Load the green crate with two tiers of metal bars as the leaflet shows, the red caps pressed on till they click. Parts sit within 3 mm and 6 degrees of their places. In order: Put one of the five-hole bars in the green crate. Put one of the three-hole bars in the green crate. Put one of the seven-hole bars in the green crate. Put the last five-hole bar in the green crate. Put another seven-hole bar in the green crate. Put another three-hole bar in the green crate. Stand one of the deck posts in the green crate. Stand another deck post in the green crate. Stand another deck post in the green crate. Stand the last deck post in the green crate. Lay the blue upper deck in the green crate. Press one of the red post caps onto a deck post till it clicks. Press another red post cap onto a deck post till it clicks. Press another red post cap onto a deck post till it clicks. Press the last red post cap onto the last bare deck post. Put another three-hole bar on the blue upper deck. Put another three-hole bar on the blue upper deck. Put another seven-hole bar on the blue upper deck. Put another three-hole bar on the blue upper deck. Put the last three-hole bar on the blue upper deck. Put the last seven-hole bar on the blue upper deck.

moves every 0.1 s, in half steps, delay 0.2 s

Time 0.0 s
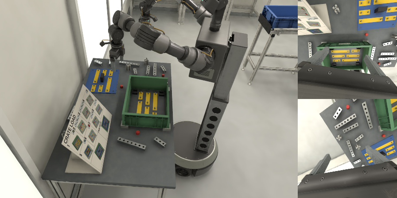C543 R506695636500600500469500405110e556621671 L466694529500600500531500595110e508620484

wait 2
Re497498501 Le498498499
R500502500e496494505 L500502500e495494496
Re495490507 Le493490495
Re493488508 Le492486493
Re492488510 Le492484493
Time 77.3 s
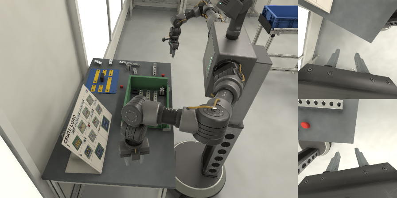C543 R566747652500600500476500597046e618648661 L498701367500600500598500519046e557623356

hold
hold
B502500498
B511500488
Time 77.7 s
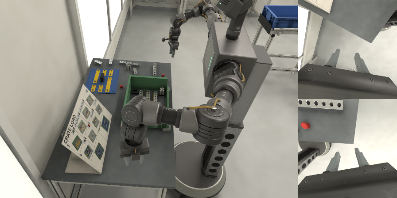C543 R566748652500600500476500597046e618648661 L498701367500600500598500519046e557623356

B524499472
R495504502 L490502504 B537498453
R491506505 B548497441
R495506507 B556496434
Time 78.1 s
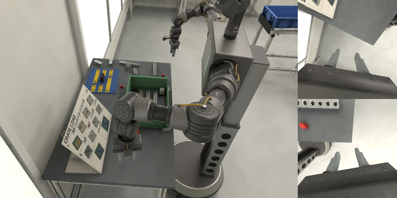C543 R569747657499600501483499599046e620648663 L481700378499600500599501512046e538623363

L495500507 B560496430
Le498490504 B560496430
B556496435
L504496500 B548497443
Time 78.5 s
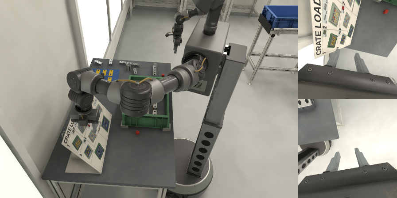C543 R575748671500600500501500600046e627648666 L439701412500600500600500494046e500623382

B538498456
R503498499 L506496496 B526498472
L507496492 B512499487
R502496494 L509496489
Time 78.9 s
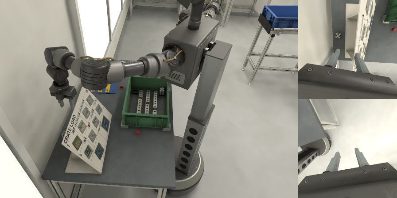C543 R584748681500600500516500599046e635648668 L409701447500600499598499478046e461622411

L509498489
hold
hold
hold
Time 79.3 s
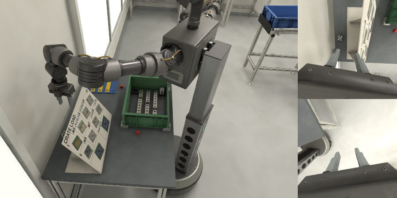C543 R585747681500600501517499598046e635648669 L408700448500600500597500477046e456622415

hold
hold
hold
hold
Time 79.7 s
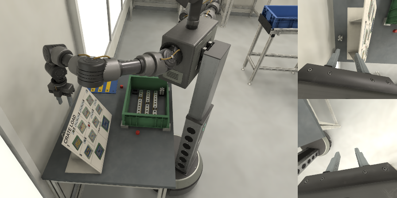C543 R584748682500600500517500598046e635648669 L407701449500600500597500477046e456622415

hold
L491506501
L483516500
L473534498
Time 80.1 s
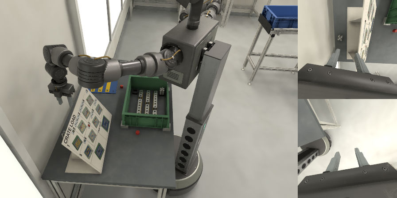C543 R584748682500600500517500598046e635648669 L407701448500600500597500477046e456622415

L465554495
L464578494
L467598495e475552520
L473606498e476570516
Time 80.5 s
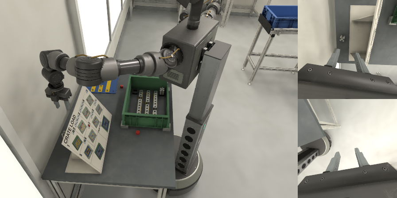C543 R584748682500600500517500598046e635648669 L401712448500600500597500477046e452626420

L478610495e477574519
L480612496e479574526
L482608497
L484594498
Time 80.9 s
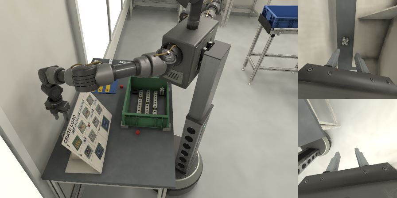C543 R584748682500600500517500598046e635648669 L395735447501600500597499477046e446640425

L487574499
L492552499
L496532498
L498514499
